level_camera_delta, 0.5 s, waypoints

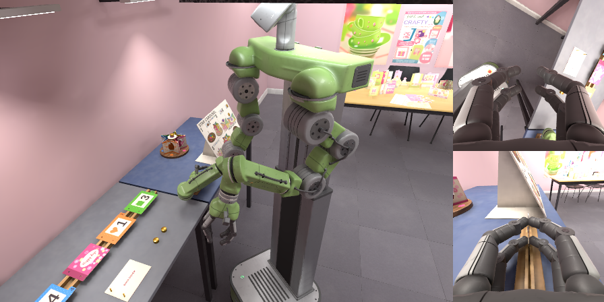R -155 911 1267, 35 17 92, 94 0 -35, 0, tips 18 -6 146, 18 7 146, -18 7 146, -18 -7 146. L -64 705 606, -28 94 -17, -96 -28 3, 24, tips 19 20 147, 18 -20 146, -18 -20 146, -18 20 146. Base. Camera 952, -2 53 85, 100 4 0

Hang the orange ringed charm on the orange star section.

R452465532485507533500t500502499i500497499m500496498r500504498 L500500500500500500501t500500500i500500500m500500500r500500500 B500500500
